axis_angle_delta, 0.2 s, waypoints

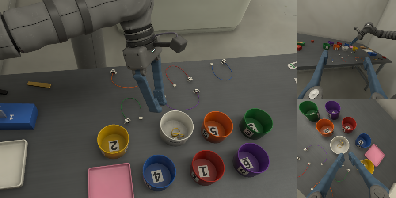R 577 -204 118, 50 -10 -86, 26 -93 27, 15. L 408 245 184, 49 -87 -7, -86 -50 10, 124. Camera 758 -487 628, -33 45 -83, 73 68 7

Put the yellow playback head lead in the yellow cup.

right position: 2.6 2.7 -1.3; rotation: -0.74 0.67 -0.06 12.4
left position: 0.0 0.0 0.0
